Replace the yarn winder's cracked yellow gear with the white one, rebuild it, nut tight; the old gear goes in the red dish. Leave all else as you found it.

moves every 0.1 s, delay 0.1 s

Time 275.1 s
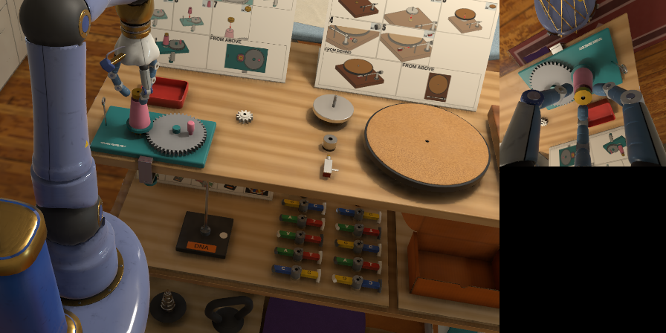C544 R453708517500600500463500593036t500474647i523513646m478513646e438623448

R501501502499555500500
R501501502500555500500
R501500501500555499500
R500500502500555499500
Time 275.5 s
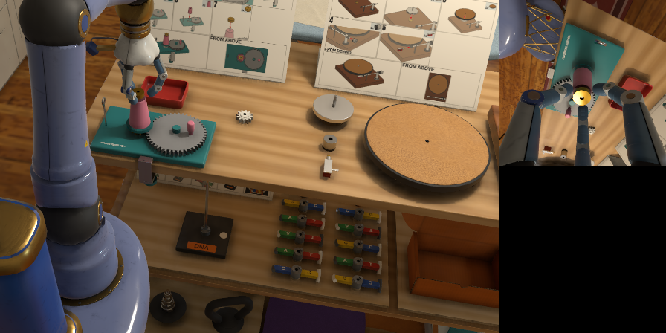C544 R453708517500600500539500592036t500474647i523513646m478513646e437623448

R500501502500555500500
R500501502500554500500
R500501502499554500500
R500500502499554500500
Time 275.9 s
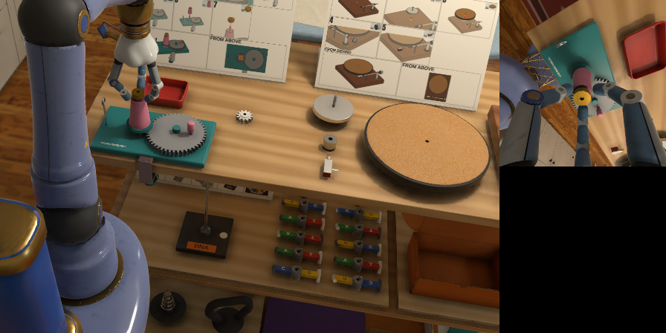C544 R453708517500600500593500537036t500474647i523513646m478513646e437623448

R501500502500555499500
R501500502500555499500
R501501502500555500500
R500501502499555500500
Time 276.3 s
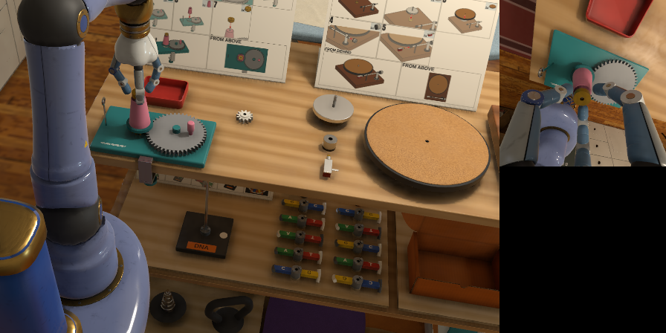C544 R453708517500600500592500460036t500474647i523513646m478513646e437623448

R500501501499554499500
R500501502499551499500
R501500502500533500500
R501500502500513500500
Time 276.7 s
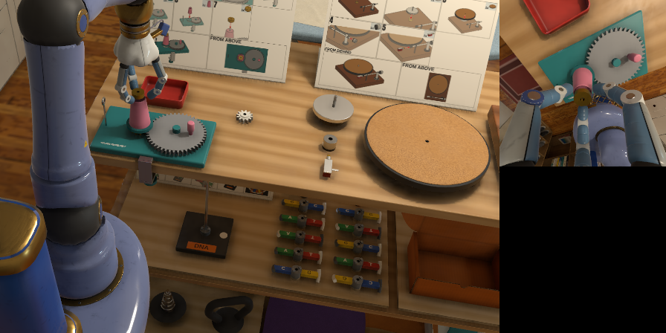C544 R453709517500600500538500407036t500474647i523513646m478513646e437623448

hold
R500501502
Rt500503500i498499500m502499500
R500501502500499500500t500505500i497498500m504497500
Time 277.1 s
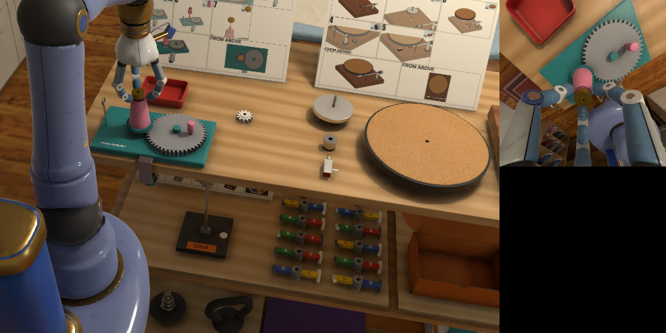C544 R453708517500600500527500404036t500474647i523513646m478513646e437623448

Rt500505500i497498500
R500500502500499500500t500505500i497498500m504497500
R500500502500498500500t500505500i496498500m504498500
R500501502500497500500t500501500m499500500
